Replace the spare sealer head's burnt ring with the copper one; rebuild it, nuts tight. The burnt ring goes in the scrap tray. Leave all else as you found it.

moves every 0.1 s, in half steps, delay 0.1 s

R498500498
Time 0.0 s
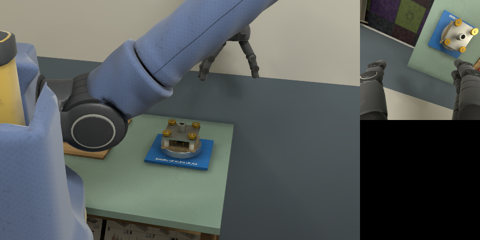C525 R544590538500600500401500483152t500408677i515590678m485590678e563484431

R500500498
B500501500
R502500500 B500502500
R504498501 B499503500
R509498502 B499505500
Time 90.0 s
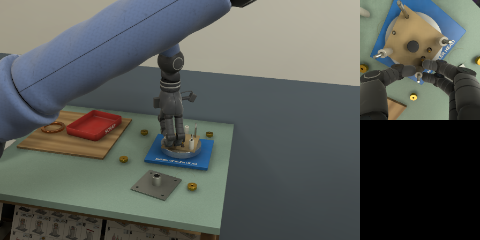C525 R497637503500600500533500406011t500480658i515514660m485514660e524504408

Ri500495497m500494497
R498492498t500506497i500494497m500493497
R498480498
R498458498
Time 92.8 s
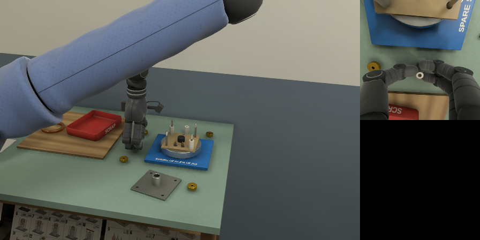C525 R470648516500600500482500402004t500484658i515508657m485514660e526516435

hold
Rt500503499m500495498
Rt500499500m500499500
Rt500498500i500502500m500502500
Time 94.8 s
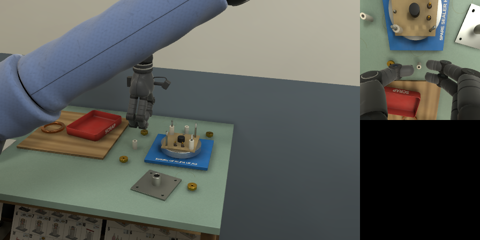C525 R477626513500600501474500403023t500476658i515522660m485522660e523505421

R598488460500532498500
R604498457500534498500
R606500457498536498500
R594508461498532498500
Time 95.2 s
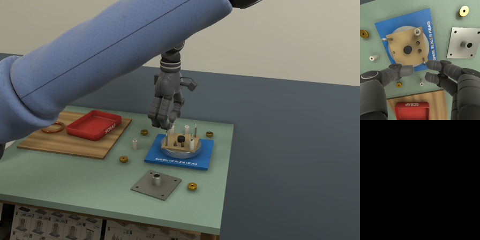C525 R499623505499600500451500413023t500476658i515522660m485522660e524504404

R577522468500526498500
R558530476499520496500
R538528484499512496500
R519518492500506498500
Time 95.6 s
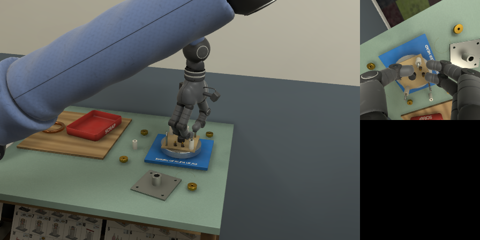C525 R515628498499600500436499423023t500476658i515522660m485522660e524505396

hold
hold
hold
R498510498
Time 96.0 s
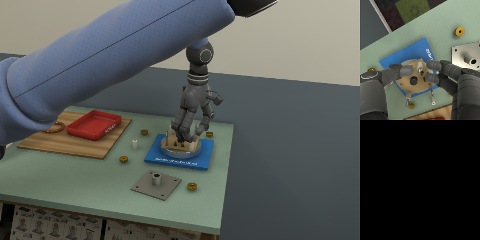C525 R516629498499600500435499424023t500476658i515522660m485522660e525506395

R496522499
R496530499
R498532498t500505500i500496500m500496500
R498526498t500506500i500495500
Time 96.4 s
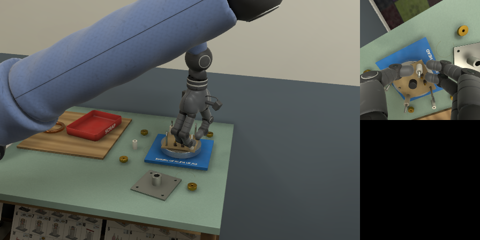C525 R516634498500600500435499424023t500476658i515522660m485522660e526507396

R498518498i500495500m500495500
Rt500504500i500495500m500495500
Ri500495500m500495500
Rt500498500i500495500m500495500
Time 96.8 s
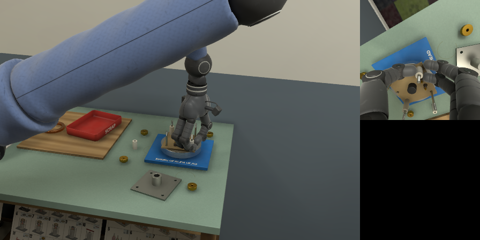C525 R516637498500600500435499424011t500482659i515515660m485516660e527509397

Rt500497500i500495500m500500501
Ri500495500m500501500
Ri500495500
Rt500503499i500500499m500497499
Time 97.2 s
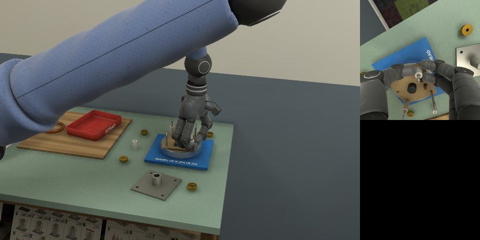C525 R516637498500600500435500424010t500480659i515509660m485515660e527509397

Rt500507497i500499498m500494498
R500492500t500506500i500498500m500495500
R500480498t500502500i500499501m500499500
R498462498t500504498i500498499m500496497
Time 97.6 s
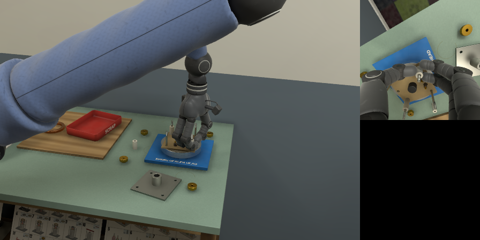C525 R516636498500600500435499424005t500483659i515507659m485514661e527509397

R498446498t500506496i500496498m500494496
R498438498
R500440498t500507496i500496498m500492496
R499458496i500497499
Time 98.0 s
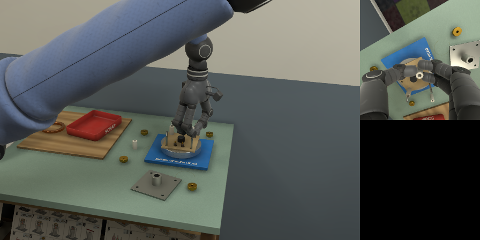C525 R516624498500600500435500424003t500483658i515504658m485514660e524504394

R500476488500502500500m500491496
R498492470500504500500t500507496
R500498449500508500500
R501500422500510500500
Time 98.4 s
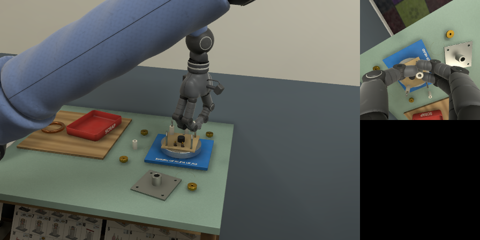C525 R516620493500600500433500425002t500484658i515502657m485514661e521501390

R499500402500514500500
R499504390500516500500
R500510388498516500500
R500528388498514500500
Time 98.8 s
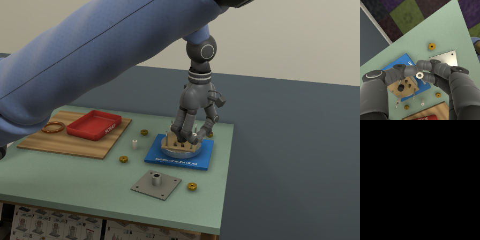C525 R516620472500600501426501433002t500484659i515502657m485514661e516499370

R501548392498514500500
R501568404498514500500
R499578421498512500500
R499576445500508500500
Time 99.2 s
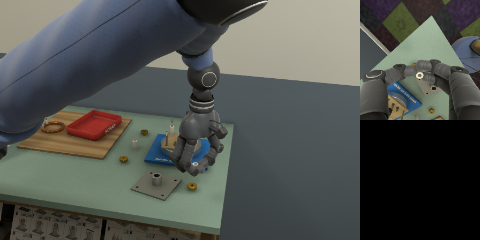C525 R517632450500600500419500441002t500484659i515502657m485514661e511501351

R499566464
R498554482
R497542495498502498500
R498528500
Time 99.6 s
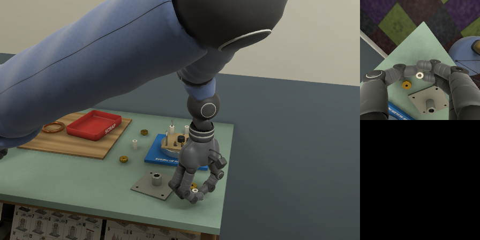C525 R517646443499600500418500443002t500484659i515502657m485514661e513506347

R498516502
hold
hold
hold
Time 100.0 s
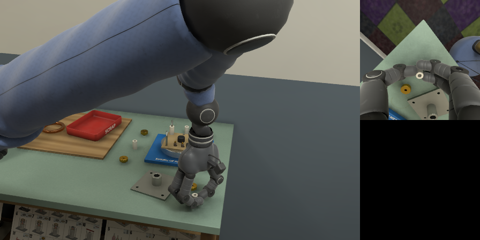C525 R517648444500600500417500444001t500484658i515502657m485514661e515508349

R498504498t500504499m500495498
Rt500500501m500499500
Rt500498500i500502500m500502500
Rt500497499i500503500m500503500
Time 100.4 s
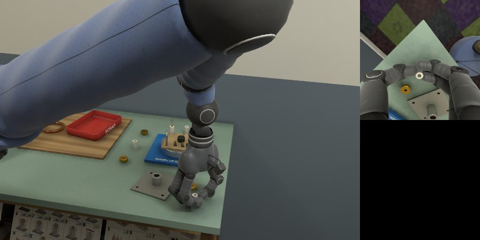C525 R517649443500600500417500444002t500483659i515502657m485514661e515508349

Rt500496499i500505500m500504500
Rt500493500i500513501m500508500
Rt500495500i500516502m500506499
Ri500514502m500503499
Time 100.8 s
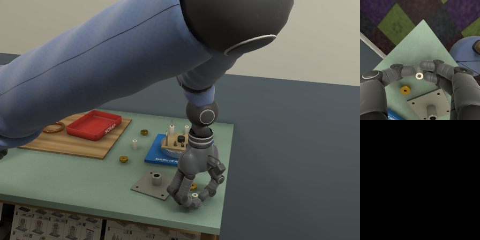C525 R517649443500600500417500444016t500477658i515511657m485521661e515508349

R498500500i500508502
hold
R498492500
R498478500
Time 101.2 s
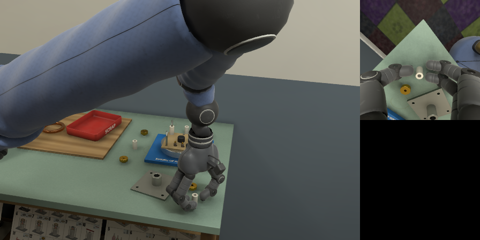C525 R517649443500600500417500444023t500476658i515521659m485522660e515508349

R498454500
R498430502e475478474
R496416511e481488475
R491416528500502500500e489486496
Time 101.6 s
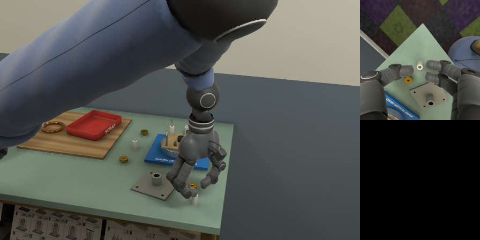C525 R517637444500600500417500444023t500476658i515521660m485522660e511504346

R486430554500504500500
R481452581498508500500
R476474603498510502500
R472492614500510502500
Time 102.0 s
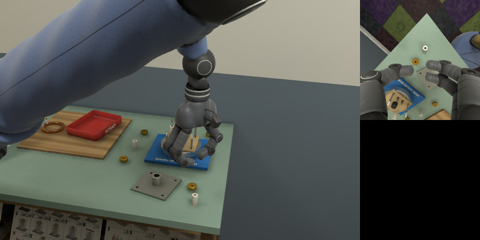C525 R514623457501600500415500447023t500476658i515521660m485522660e511501352

R472500616500512500500
R470502616500512500500
R470502618502512500500
R472500618502512500500
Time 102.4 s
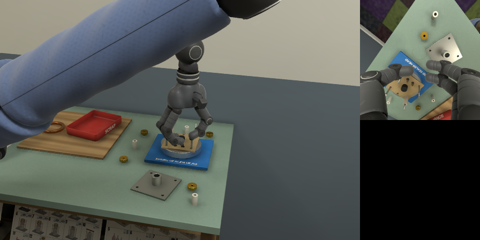C525 R508623482500600499411499455023t500476658i515521660m485522660e521503376

R472500614502510500500
R472502607502510500500
R474508597502510500500
R478522584502508500500
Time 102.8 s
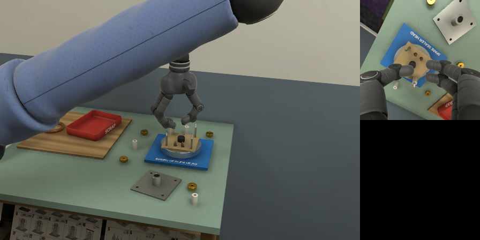C525 R502623507500600499407500462023t500476658i515521660m485522660e527509402

R483532569502506500500
R489530545502504500500e496500550
R493520524e483476528
R493506507e489482508
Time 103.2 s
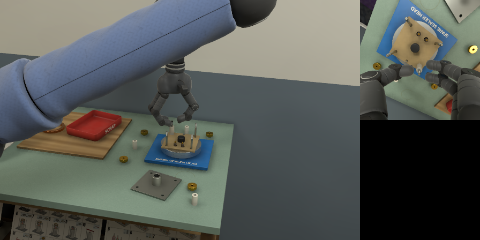C525 R500629520500600499406500467023t500476658i515521660m485522660e528514419

R498502500e499498496
Re503502493
hold
R498502498
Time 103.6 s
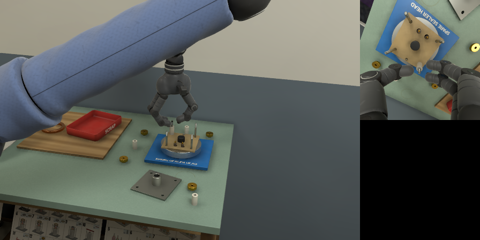C525 R499629521500600500406500466023t500476658i515521660m485522660e527511421

R498512498
R500524498
R500532498
R498532498t500507500i500496500m500495500
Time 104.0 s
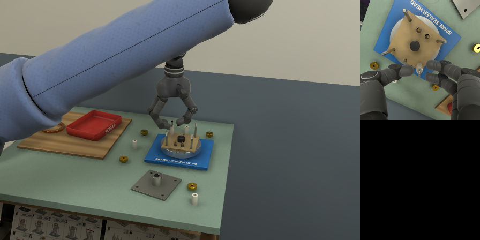C525 R499633521500600500406500466023t500476658i515521660m485522660e528513421

R498524498502502500500
R500512498i500496500m500495500
R500504498t500503500i500496500m500495500
Ri500496500m500495500
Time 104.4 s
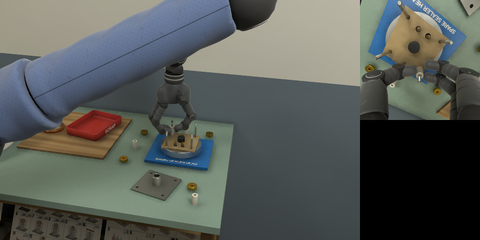C525 R499637521500600500406500467012t500482658i515517660m485517660e529516422

Rt500499500i500496500m500499500
Rt500498500i500496500m500501500
Ri500496501
Ri500496500
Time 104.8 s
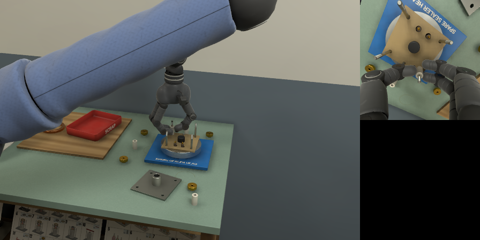C525 R499637521500600500406500467010t500482658i515513660m485516660e529516422

Ri500495500
R498496498t500503499i500499499m500498499
R498488498t500502500i500499500m500498500
R498474498t500505500i500498500m500495500
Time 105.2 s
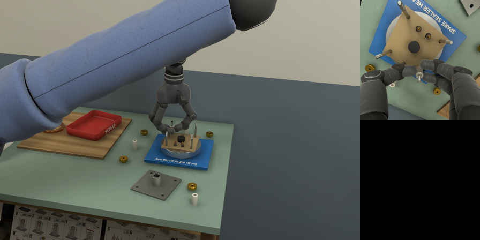C525 R499637521500600500406500467007t500482658i515509660m485516660e529516422

R500454498t500500501i500500501m500499500
R499440496t500502499i500499499m500498499e477454488
R497438496t500505497i500497498m500496497e460426492
R498448498t500507496i500496497m500495497e462436495
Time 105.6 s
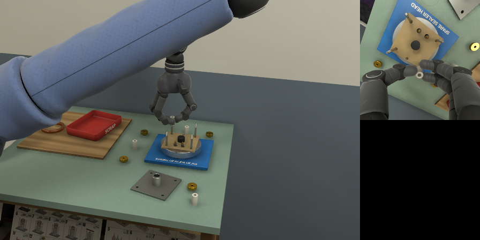C525 R499627521500600500406500467005t500484658i515508660m485515660e526510419

R498468500m500495497e481470498
R498488509500506502500t500507497i500496499m500492497e495496507
R491498524500518502500e499508527
R484508542500530500500m500491496
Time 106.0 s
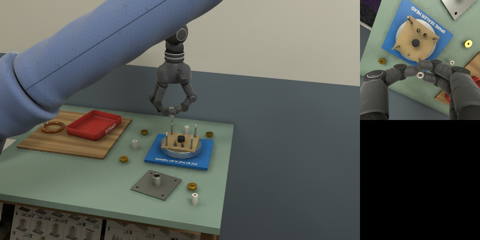C525 R499621523500600500404500470002t500485658i515503657m485516661e521501419

R479524557500540500500i500498500m500490496
R477536568500546500500
R476548566500546500500
R477558560502542500500
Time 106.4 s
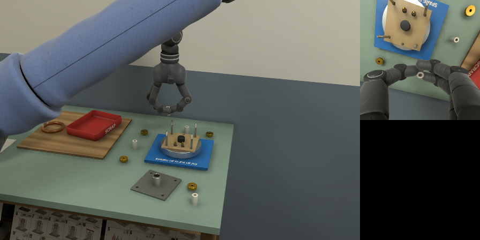C525 R495626536500600499400500501000t500485659i515501657m485515661e521506433

R480564555502538500500
R483566546502534500500
R487564535502526502500
R491554518504514501500
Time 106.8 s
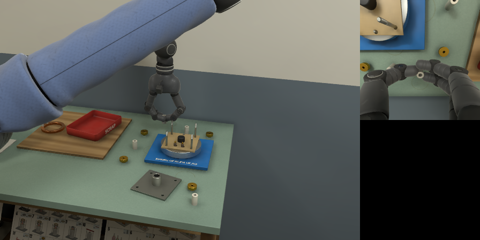C525 R491640547500600499404501528000t500485659i515501657m485515661e520513449

R495540507
R498526500
R500516498
hold
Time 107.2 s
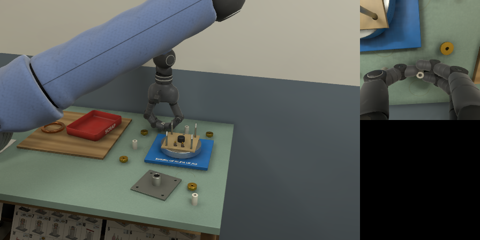C525 R490648549500600500405500532000t500485659i515501657m485515661e521518453

hold
R500500498
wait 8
Rt500504498m500494497
Rt500501500m500499500
Rt500499500i500501500m500501500
Rt500497500i500503500m500503500
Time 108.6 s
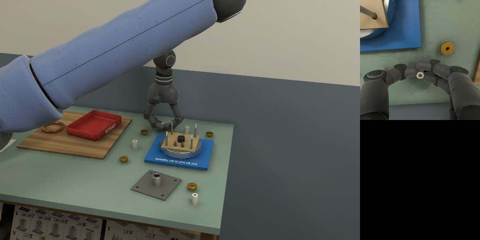C525 R490648549500600500405500531001t500485659i515501657m485516661e521518453

Rt500496500i500505500m500504500
Rt500493500i500510501m500506500
R498498498t500493500i500517502m500506499
Ri500515502m500503499
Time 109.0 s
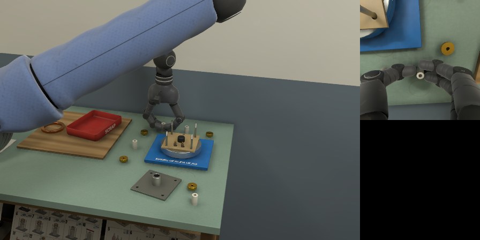C525 R490649549500600500405500531013t500479659i515508658m485521661e521519453

Rt500498500m500500499
Ri500505501
hold
hold
R500494498
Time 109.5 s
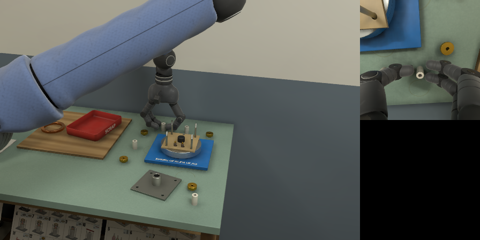C525 R490648549500600500405500531023t500476659i515521660m485522660e521518453

R500484498
R497466496
R497442496
R500422492t500498500i500502500m500502500
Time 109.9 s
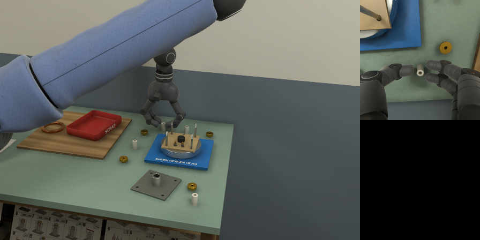C525 R490645549500600500405500531023t500476659i515522660m485522660e521517452

R506416480
R515428462498496500500t500499500e497462452
R524450446498494502500e486442442
R528466433498494502500e474424432
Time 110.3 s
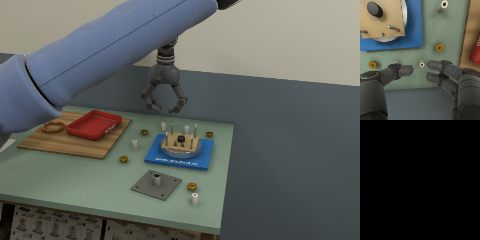C525 R492628545499600501405499530027t500475659i515524660m485524660e520509443

R535480418500492502500e464416423
R540492404500490502500e469428414
R542500404501490504500e489462413
R539508411499492504500e506490419
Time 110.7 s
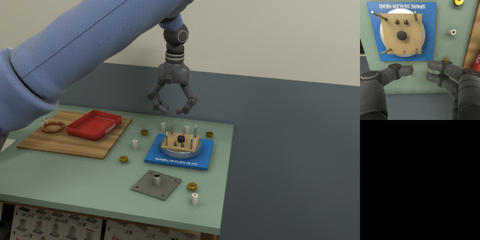C525 R500624528498600501403498524027t500475659i515524660m485524660e514493426

R531522429498492502500e511504443
R520536449e514512467
R510538469498498500500e514516489
R505528485e510512500
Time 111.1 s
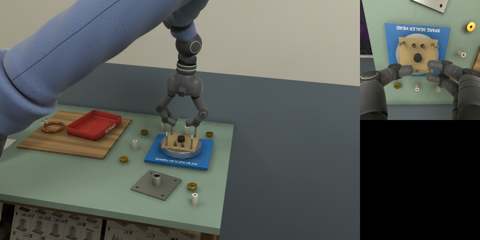C525 R507628513495600501402495519027t500475659i515524660m485524660e516493412

R501514494500498500500
R498506498
hold
hold
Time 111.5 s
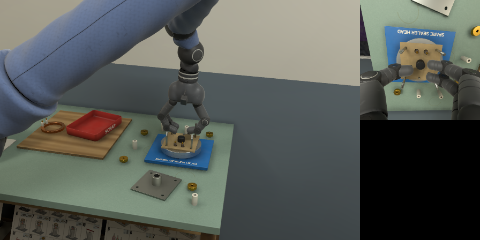C525 R507632511494600501402494518027t500475659i515524660m485524660e517494411

R498508498500502500500
R498518500
R498530500
R498534498t500505500i500496500m500496500
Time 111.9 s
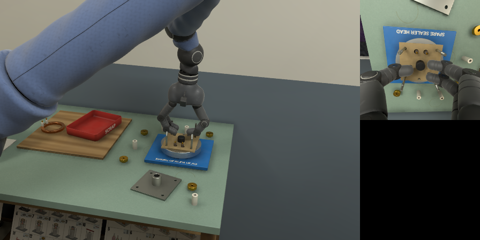C525 R507634511494600501402494519027t500475659i515524660m485524660e518496412

R500526498t500506500i500490500m500489500
R500514498i500495500m500495500
R498506498t500503500i500495500m500495500
Rt500498500i500499500m500499499
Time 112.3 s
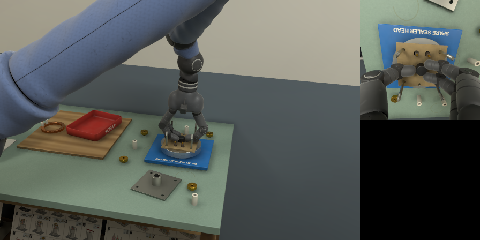C525 R507640511494600501402494519015t500480659i515517660m485517661e520499414

Rt500500499i500498499m500497499
Rt500503497i500496498m500495498
Rt500506496i500495497m500494497
Rt500505497i500496498
Rt500507497i500495498m500494497
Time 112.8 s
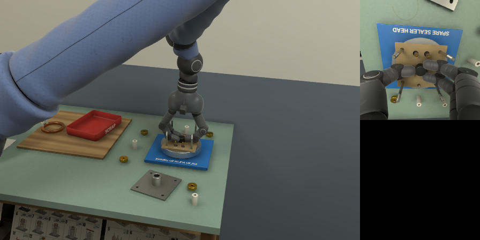C525 R507640511494600501402494519013t500480657i515515659m485516660e520499414

R500498498t500505498i500496499m500495498
R500490498t500504499i500497499
R500480498
R498460498i500496498
R498442498t500505498i500495498
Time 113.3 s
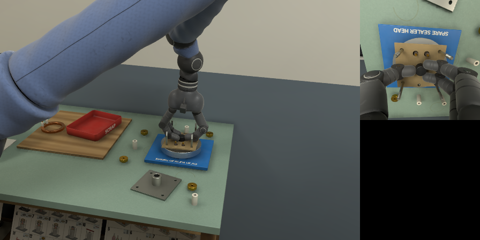C525 R507638511494600501402494519013t500481658i515516660m485516660e520498413

R500430498t500504498i500496498e474462481
R500432498e472462483
R498448498t500505498i500495498
R492468500500502500500i500495497m500494497
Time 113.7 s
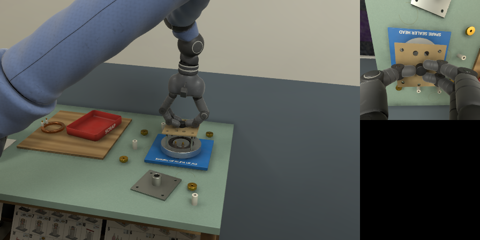C525 R507624511495600501402495519013t500481658i515515660m485516660e514490409

R475486499t500506497i500494497m500493497
R455496499500502500500
R429500500500504500500
R406500498500506500500
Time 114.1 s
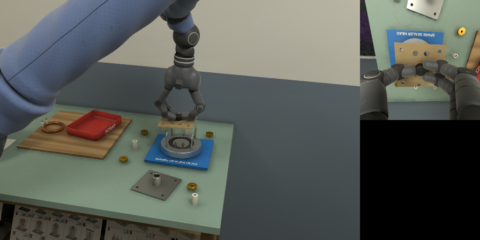C525 R502620511495600501402495520012t500481658i515515660m485516660e513489408

R392500499500506500500e498500523
R386500500500506500500e496498531
R382500499500506502500e497502535
R382500499500508502500e496502542
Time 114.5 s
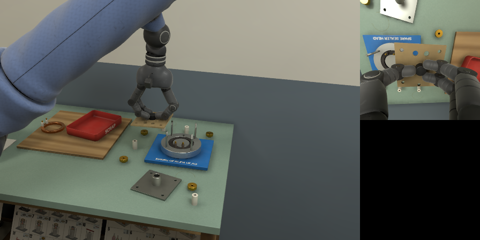C525 R480620511496600501403496525012t500481658i515515660m485516660e512488413

R384500499500508502500e491498549
R384500501498506502500e486492554
R382500501499506504500e479490557
R382500499501506504500e471486559
